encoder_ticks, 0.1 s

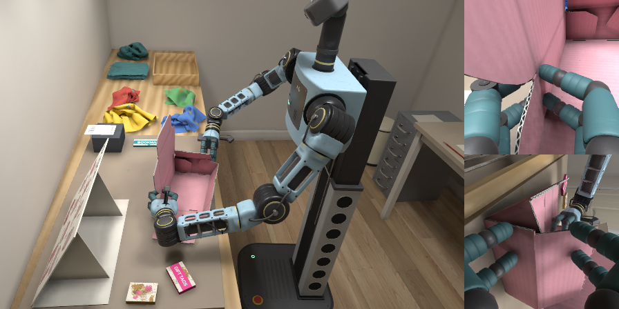R joints 17 52 -50 105 119 -39 -85, 394 -53 884, 12 93 -35, 5 35 94, 54, tips 19 -35 118, 19 35 118, -19 41 121, -19 -35 118. L joints 25 13 -2 54 90 -83 -17, 542 129 860, 19 -95 -25, -98 -16 -15, 0, tips 19 3 124, 19 -8 129, -19 -5 127, -19 7 126. Torso joints 735. Base. Camera 403 1037 1669, -8 -82 -57, -100 4 8
2238,2641,1478,3245,3407,1608,1083,54,19,-35,118,19,35,118,-19,41,121,-19,-35,118,2337,2201,2029,2660,3069,1104,1849,0,19,3,124,19,-8,129,-19,-5,127,-19,7,126,735,0,0,2048

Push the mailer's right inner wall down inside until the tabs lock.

2118,2673,1497,3339,3413,1786,1063,54,19,-35,118,19,36,117,-19,39,118,-19,-35,117,2341,2199,2026,2639,3063,1108,1834,0,18,-9,117,19,24,104,-19,24,105,-19,-23,105,734,0,0,2048
